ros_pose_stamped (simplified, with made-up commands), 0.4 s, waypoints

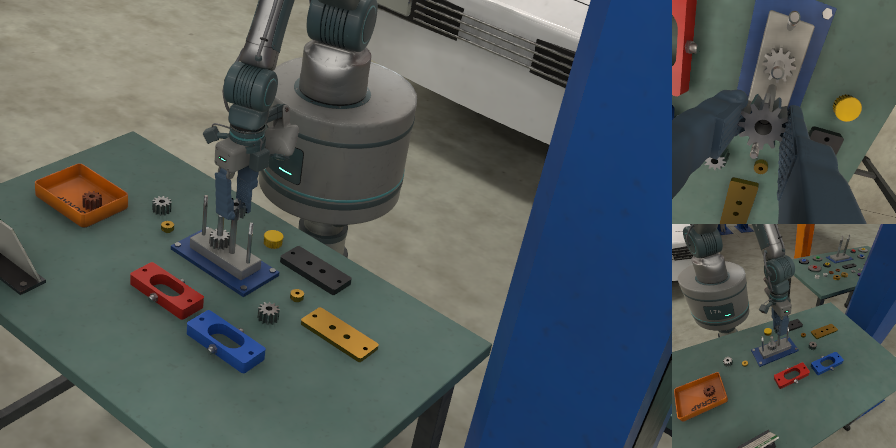R 437 237 136, 0 0 -100, -98 -21 0, 31. Base. Camera 1369 1477 1170, -57 -60 -56, -77 62 12
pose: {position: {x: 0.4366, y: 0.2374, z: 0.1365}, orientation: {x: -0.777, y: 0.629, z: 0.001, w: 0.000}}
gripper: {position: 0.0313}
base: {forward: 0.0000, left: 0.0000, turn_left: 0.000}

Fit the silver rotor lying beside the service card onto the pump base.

pose: {position: {x: 0.4364, y: 0.2378, z: 0.0970}, orientation: {x: -0.777, y: 0.629, z: 0.001, w: 0.000}}
gripper: {position: 0.0000}
base: {forward: 0.0002, left: -0.0002, turn_left: 0.000}
